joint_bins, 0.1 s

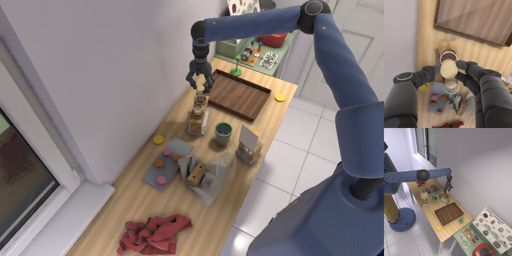R joints 111 23 -121 80 -71 22 -70, 905 -166 229, 0 -1 -100, -81 -58 1, 33, tips 0 -28 176, 15 27 178, -15 27 178. Torso joints 788. Base. Camera 27 481 1294, 51 -34 -79, -56 -83 0

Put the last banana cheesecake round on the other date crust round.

126 129 128 128 130 127 128 30 128 128 128 128 128 128 128 128 128 128 128 128 128
